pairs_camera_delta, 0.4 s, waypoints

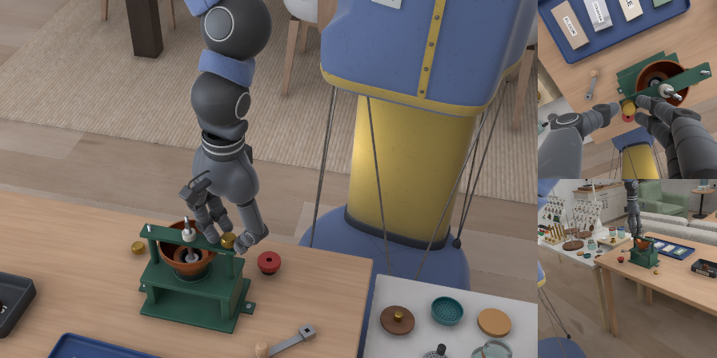R -61 88 1011, 1 74 68, -73 -46 51, 25, tips 0 -24 176, 15 23 178, -15 23 178. Camera 925, 0 -74 -67

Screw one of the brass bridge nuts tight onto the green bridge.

position x=+0 y=-2 z=+2 rotation rx=-0.6 ry=-34.1 rz=-31.1 grip=+1 thumb thumb_x=+0 thumb_y=+0 thumb_z=+0 index index_x=+0 index_y=-1 index_z=+0 middle middle_x=+0 middle_y=+0 middle_z=+0
